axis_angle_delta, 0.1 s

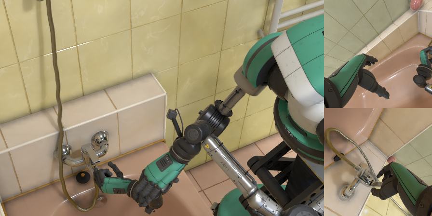R 641 -306 698, -5 -100 -2, 99 -5 -10, 22, tips 15 21 124, 15 72 126, 6 43 74, -10 40 66, -21 39 60. L 596 -7 946, 0 0 -100, -100 0 0, 96, tips 15 12 123, 21 -106 124, 4 -106 125, -13 -107 122, -28 -104 102. Camera 972 692 2117, -33 -60 -73, -89 46 2

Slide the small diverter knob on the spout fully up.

right position: 1.3 -0.7 -2.6; rotation: 0.77 0.14 0.62 0.2; gripper: 2.1; thumb: 0.0 0.0 0.0; index: 0.0 0.0 0.0; middle: 0.0 0.0 0.0; ring: 0.0 0.0 0.0; little: 0.0 0.0 0.0
left position: 0.0 0.0 0.0
